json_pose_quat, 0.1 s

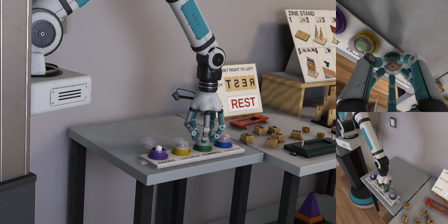R 577 -189 903, 0 0 -100, 87 -50 0, 39, tips 0 -25 146, 26 -8 146, 17 24 146, -17 22 146, -24 -8 146. Base. Camera -825 -1129 1427, 76 59 -26, 63 -77 8
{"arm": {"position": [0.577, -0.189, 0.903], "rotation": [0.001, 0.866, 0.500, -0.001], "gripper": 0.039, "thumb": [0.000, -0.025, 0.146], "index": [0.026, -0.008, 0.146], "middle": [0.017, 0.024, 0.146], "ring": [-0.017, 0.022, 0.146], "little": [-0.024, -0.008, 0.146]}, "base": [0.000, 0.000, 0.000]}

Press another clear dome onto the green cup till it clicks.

{"arm": {"position": [0.576, -0.189, 0.902], "gripper": 0.043, "thumb": [0.000, -0.027, 0.146], "index": [0.029, -0.008, 0.147], "middle": [0.018, 0.026, 0.146], "ring": [-0.017, 0.024, 0.146], "little": [-0.026, -0.008, 0.146]}}
